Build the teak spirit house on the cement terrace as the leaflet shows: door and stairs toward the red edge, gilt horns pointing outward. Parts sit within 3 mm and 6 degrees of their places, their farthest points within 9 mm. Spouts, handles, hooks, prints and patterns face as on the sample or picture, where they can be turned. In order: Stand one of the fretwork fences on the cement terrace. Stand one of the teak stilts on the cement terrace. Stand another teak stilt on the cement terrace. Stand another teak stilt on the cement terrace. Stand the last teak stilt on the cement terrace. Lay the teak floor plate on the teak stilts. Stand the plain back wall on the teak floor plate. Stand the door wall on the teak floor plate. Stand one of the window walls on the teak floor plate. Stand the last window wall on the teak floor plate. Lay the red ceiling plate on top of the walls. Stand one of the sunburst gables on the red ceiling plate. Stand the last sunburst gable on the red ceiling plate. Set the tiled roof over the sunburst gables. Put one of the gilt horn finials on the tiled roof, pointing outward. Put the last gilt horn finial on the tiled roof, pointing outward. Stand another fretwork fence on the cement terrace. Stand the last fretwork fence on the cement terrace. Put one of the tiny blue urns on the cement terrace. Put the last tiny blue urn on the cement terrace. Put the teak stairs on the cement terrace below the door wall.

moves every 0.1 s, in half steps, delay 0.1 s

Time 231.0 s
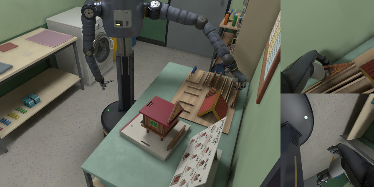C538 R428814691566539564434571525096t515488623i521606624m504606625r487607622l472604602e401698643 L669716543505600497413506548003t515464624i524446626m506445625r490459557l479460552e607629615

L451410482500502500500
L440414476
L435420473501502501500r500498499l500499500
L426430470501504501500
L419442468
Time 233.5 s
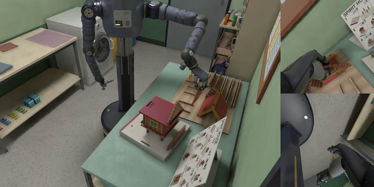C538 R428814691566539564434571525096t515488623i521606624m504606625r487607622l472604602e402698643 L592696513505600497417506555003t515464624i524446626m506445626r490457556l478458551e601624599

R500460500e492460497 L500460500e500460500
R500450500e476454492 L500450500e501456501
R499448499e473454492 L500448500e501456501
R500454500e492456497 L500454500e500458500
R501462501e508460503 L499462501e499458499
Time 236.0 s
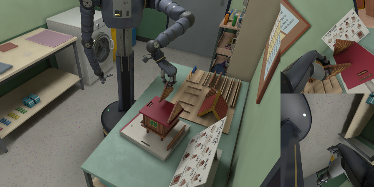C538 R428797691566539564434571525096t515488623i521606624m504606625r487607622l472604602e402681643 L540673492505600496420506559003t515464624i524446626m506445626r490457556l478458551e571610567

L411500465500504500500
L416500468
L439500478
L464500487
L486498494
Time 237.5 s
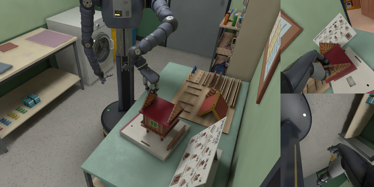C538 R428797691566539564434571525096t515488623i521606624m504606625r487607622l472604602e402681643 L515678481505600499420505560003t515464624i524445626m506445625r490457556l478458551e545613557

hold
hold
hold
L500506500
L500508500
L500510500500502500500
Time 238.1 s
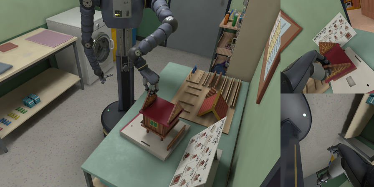C538 R428797691566539564434571525096t515488623i521606624m504606625r487607622l472604602e402681643 L515679482505600498420505560003t515464624i524445626m506445625r490457556l478458551e545614557

L500510500
L500510500
hold
hold
L500508500t501494499i499503499m500503499
L500506500t501500500i500500501m500500501
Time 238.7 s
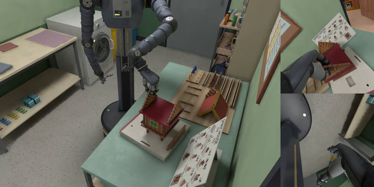C538 R428797691566539564434571525096t515488623i521606624m504606625r487607622l472604602e402681643 L515679482505600498421506561003t515464624i524446626m506446625r490457556l478458551e545615558

L501504499t500501500i500498500m500498500
L501500499t500502500i500497500m500497500
L500488500t500503499i500495499m500496499
L500470500t500508500i500490500m500492500r500501502l500501501
L500444500t500515500i500484500m500485500r500504504l501502505
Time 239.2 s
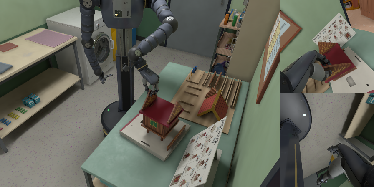C538 R428797691566539564434571525096t515488623i521606624m504606625r487607622l472604602e402681643 L515679481505600498421505561009t515466624i524442626m506442625r490457556l478458551e545614558

L508428503t500511500r500501505l500501503
L539444510500498500500m501491500r500501503l501501505
L573476517500496500500r500499504l501501504
L593500521500496500500
L598512521499496501500r500499503l500501502
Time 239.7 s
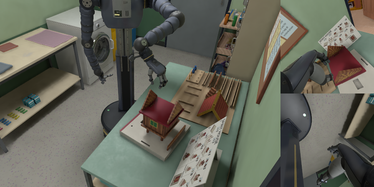C538 R428797691566539564434571525096t515488623i521606624m504606625r487607622l472604602e402681643 L526666484506600498420506559037t515479624i524426626m506427625r490459562l479461558e555607559

L598518524500496500500r500500502l500500502
L595518524500496500500l500500501
L592516524500496500500r500501501
L592518524500496500500r500501501
L591518522500496500500
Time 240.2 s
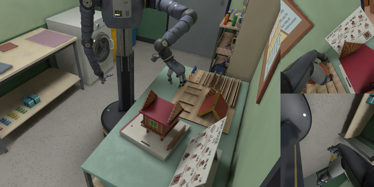C538 R428797691566539564434571525096t515488623i521606624m504606625r487607622l472604602e402681643 L552670491505600498418506556038t515479624i524426626m507427625r490459565l479461559e574607569

L583514519
L559510514500498500500
L535506509
L514502503
hold
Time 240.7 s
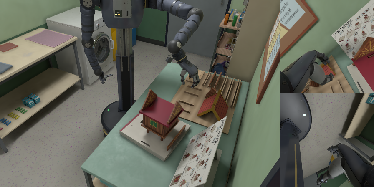C538 R428797691566539564434571525096t515488623i521606624m504606625r487607622l472604602e402681643 L569673494505600498416505555038t515479624i524426626m507427625r490460566l479461560e585608578

hold
hold
L501502501
R500510500e499510499 L500510500e500512500
R500526500e499526499 L500524500e500528500
R500542500e508540503 L500540500e500540500
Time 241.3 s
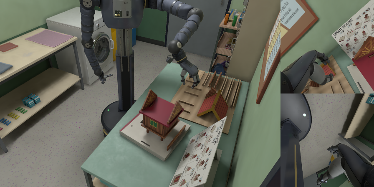C538 R428798691566539564434571525096t515488623i521606624m504606625r487607622l472604602e402682643 L569674495505600498416506554038t515479624i524426626m507427625r490460566l479461559e585609578

R500550500e529546508 L500550500e500546500
R501550501e545546510 L500550500e499546499
R500546503e536544507 L500546500e499542499
R499540501e497540500 L500538500e500540500
R499528499e442534488 L497526500e501536501
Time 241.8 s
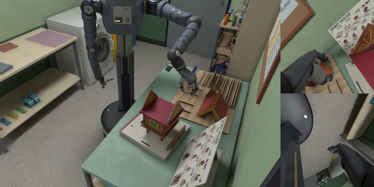C538 R428809691566539564434571525096t515488623i521606624m504606625r487607622l472604602e409694645 L569686495505600498416506554038t515479624i524426626m507427625r490460566l479461559e585621578

Re448518488 L497510500
R499502501
hold
hold
hold
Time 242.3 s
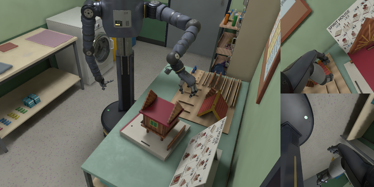C538 R428814691566539564434571525096t515488623i521606624m504606625r487607622l472604602e402698644 L569690494505600498416506554038t515479624i524426626m507427625r490460566l479461559e585625578

L511504503
L525508507500498500500
L549516512
L573522517500498500500
L588526522499496499500
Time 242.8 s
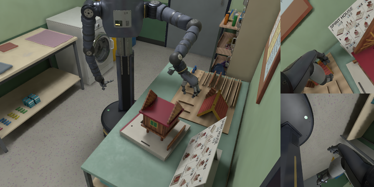C538 R428814691566539564434571525096t515488623i521606624m504606625r487607622l472604602e402698644 L575692496505600498416506554038t515479624i524426626m507427625r490460566l479461559e588626581

L591528522497496500500
L590528524499496501500
L591528522500496500500
L592528524500496500500
L592528524500496500500
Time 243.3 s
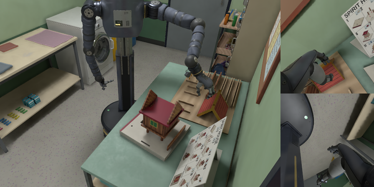C538 R428814691566539564434571525096t515488623i521606624m504606625r487607622l472604602e402698644 L600700502505600497414506551038t515479624i524426626m507427625r490460566l479461559e596628590

L587526521499496499500
L577524519499496499500
L556516514
L534510510
L514504503
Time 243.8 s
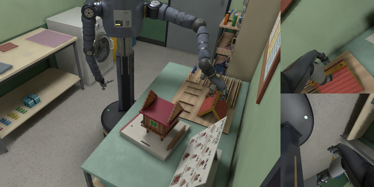C538 R428814691566539564434571525096t515488623i521606624m504606625r487607622l472604602e402698644 L620706507505600497412506548038t515479624i524426626m507427625r490460566l479461560e599630596

hold
hold
hold
L502506511
L503512524
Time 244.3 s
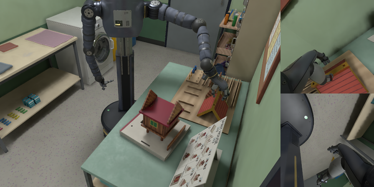C538 R428814691566539564434571525096t515488623i521606624m504606625r487607622l472604602e402698644 L623707508506600497412506548038t515479624i524426626m507427625r490460566l479461559e599630596

L506524533
L506532536500502500500
L503534524
L501530507
L499516499
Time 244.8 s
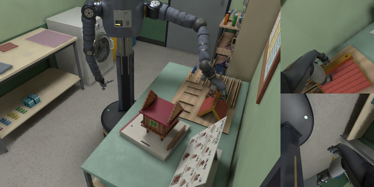C538 R428814691566539564434571525096t515488623i521606624m504606625r487607622l472604602e402698644 L624714515506600497413506548038t515479624i524426626m507427625r490460566l479461560e601631601

L499506499
hold
hold
Lt500497500i500506499m500504500
Lt500496500i500507499m500505500
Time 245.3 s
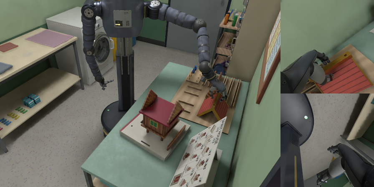C538 R428814691566539564434571525096t515488623i521606624m504606625r487607622l472604602e402698644 L624716515506600497413506548038t515479624i524427626m507427625r490460566l479461559e601632600

Lm500505500
Lt500497500i500504500m500505500
Lt500497500i500504500m500505500
Lt500497500i500504500m500505500
Lt500497500i500504500m500505500
